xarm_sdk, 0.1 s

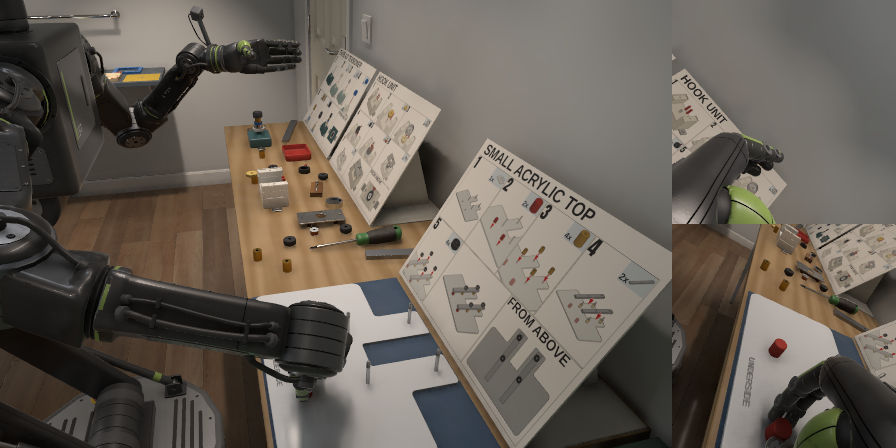R 406 -462 28, -6 10 -99, 34 94 7, 11, tips 14 33 123, 24 58 125, 6 60 125, -10 42 56, -22 42 51. L 473 184 367, 44 -90 7, -90 -44 -4, 96, tips 15 12 123, 21 -106 124, 4 -106 125, -13 -107 122, -28 -104 102. Base. Camera 327 -957 544, 21 86 -47, 97 -24 0
right.set_servo_cartesian([405.6, -462.5, 28.3, 176.0, -5.4, 160.2])
right.set_gripper_position(94)
right.move_thumb(14.0, 33.5, 123.5)
right.move_index(23.8, 58.2, 125.1)
right.move_middle(5.8, 59.9, 125.0)
right.move_ring(-9.9, 42.5, 56.0)
right.move_little(-21.7, 41.9, 50.8)
left.set_servo_cartesian([472.8, 184.4, 367.1, -33.7, -85.4, 149.9])
left.set_gripper_position(850)
left.move_thumb(15.0, 12.0, 123.1)
left.move_index(21.1, -105.6, 124.2)
left.move_middle(4.0, -106.2, 125.3)
left.move_ring(-12.6, -106.9, 121.5)
left.move_little(-28.1, -104.4, 102.2)
base.move(0.0, 0.0, 0.0)

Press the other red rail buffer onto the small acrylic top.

right.set_servo_cartesian([404.3, -461.4, 19.7, 176.1, -5.5, 160.2])
right.set_gripper_position(0)
right.move_thumb(18.9, 63.3, 110.6)
right.move_index(20.9, 43.7, 119.1)
right.move_middle(5.2, 43.5, 117.1)
right.move_ring(-9.9, 43.1, 56.1)
right.move_little(-21.0, 41.0, 51.3)
left.set_servo_cartesian([472.3, 184.9, 367.2, -32.6, -85.3, 148.7])
base.move(0.0, 0.1, 0.0)
